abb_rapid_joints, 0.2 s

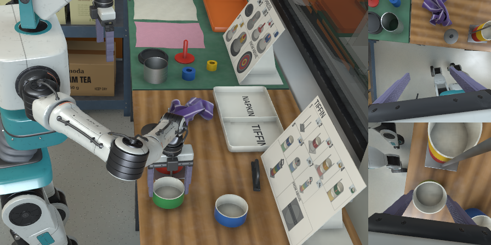R joints 90 64 -111 115 81 -71 -27, 392 -303 44, 0 0 -100, 98 -19 0, 99. L joints 108 54 -81 128 113 -101 77, 320 200 280, 0 0 -100, 0 -100 0, 128. Torso joints 384. Base. Camera -53 -1406 1222, 32 73 -61, 93 -35 7
T_ROB_R: MoveAbsJ [90.3,64.5,-110.9,114.9,80.9,-71.4,-27.2], vmax, fine, tool0;
T_ROB_R: g_MoveTo 99.1;
T_ROB_L: MoveAbsJ [107.8,54.3,-81.1,128.2,113.0,-101.4,77.2], vmax, fine, tool0;
T_ROB_L: g_MoveTo 128.0;
Set_torso [384.1];
Set_base [0.0,0.0,0.0];

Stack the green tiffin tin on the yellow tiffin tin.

T_ROB_R: MoveAbsJ [94.2,66.0,-107.8,117.0,84.9,-76.9,-27.8], vmax, fine, tool0;
T_ROB_R: g_MoveTo 85.1;
